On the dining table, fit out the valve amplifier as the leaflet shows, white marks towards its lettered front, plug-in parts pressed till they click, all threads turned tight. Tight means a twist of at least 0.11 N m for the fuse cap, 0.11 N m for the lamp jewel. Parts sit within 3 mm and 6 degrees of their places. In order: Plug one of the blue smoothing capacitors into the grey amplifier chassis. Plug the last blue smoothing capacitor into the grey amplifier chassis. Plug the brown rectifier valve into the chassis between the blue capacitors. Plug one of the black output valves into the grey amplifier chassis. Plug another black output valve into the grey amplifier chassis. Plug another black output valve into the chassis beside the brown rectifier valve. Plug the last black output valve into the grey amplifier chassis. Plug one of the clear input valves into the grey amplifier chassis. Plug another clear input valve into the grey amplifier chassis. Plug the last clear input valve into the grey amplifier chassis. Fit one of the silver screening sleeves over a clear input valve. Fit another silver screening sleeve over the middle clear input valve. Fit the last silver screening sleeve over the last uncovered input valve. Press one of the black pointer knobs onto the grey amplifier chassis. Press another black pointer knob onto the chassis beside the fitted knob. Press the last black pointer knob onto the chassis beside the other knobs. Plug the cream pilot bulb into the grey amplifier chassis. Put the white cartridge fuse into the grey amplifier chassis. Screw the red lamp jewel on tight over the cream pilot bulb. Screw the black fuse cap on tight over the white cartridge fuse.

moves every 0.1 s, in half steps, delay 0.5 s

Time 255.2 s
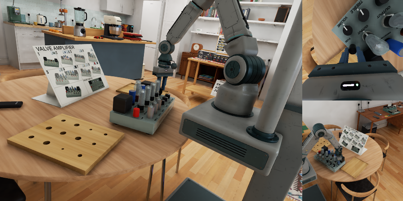C520 R526579499501600500418501442024e570449473

R502502499502602499500
R500502500502602499500
R500502500500600500500
R501502502500600500500
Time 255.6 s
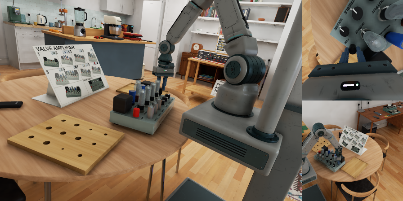C520 R526579499500600500404500471024e567448471

R501502502500602500500
R501502502500602500500
R501502502500602497500
R501500502500602497500
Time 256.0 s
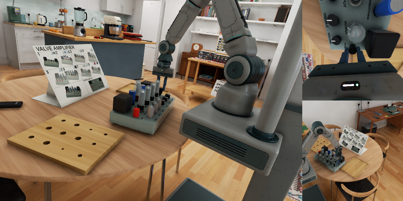C520 R526579499500600500405500533024e564447467

R501500502500602500500
R501502502500602500500
R501502502502600499500
R501502502502600499500
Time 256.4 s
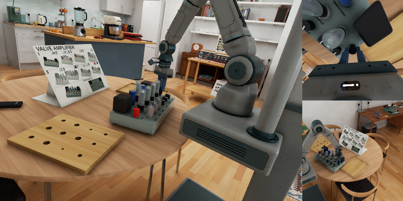C520 R526579499500600500450500586024e559447463

R501502502502602499500
R501502502502602499500
R502502503502600499500
R502502503502600499500
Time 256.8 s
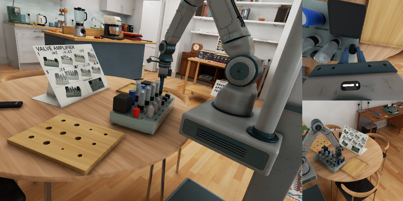C520 R526579499500600499520501598024e555447459

R501502502502600499500
R501502502502602499500
R501502502502602499500
R502502503502600499500
